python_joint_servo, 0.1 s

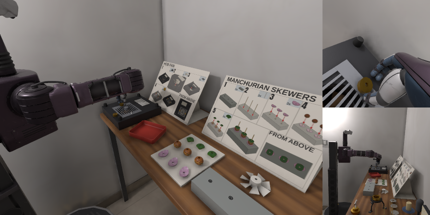R joints 90 16 -103 73 115 -46 -36, 542 72 67, 0 0 -100, 14 99 0, 33, tips 13 14 105, 20 60 106, 6 60 105, -8 34 55, -18 33 49. Torso joints 643. Base. Camera -71 -706 491, 71 55 -44, 59 -81 -5
arm.servo_j([1.576, 0.279, -1.799, 1.269, 2.016, -0.797, -0.637])
arm.gripper.move(0.033)
arm.move_thumb(0.013, 0.014, 0.105)
arm.move_index(0.020, 0.060, 0.106)
arm.move_middle(0.006, 0.060, 0.105)
arm.move_ring(-0.008, 0.034, 0.055)
arm.move_little(-0.018, 0.033, 0.049)
torso.move(0.643)
base.move(0.000, 0.000, 0.000)

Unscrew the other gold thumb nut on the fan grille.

arm.servo_j([1.569, 0.334, -1.788, 1.296, 2.017, -0.808, -0.669])
arm.gripper.move(0.025)
arm.move_thumb(0.011, 0.021, 0.104)
arm.move_middle(0.005, 0.060, 0.105)
arm.move_ring(-0.008, 0.034, 0.054)
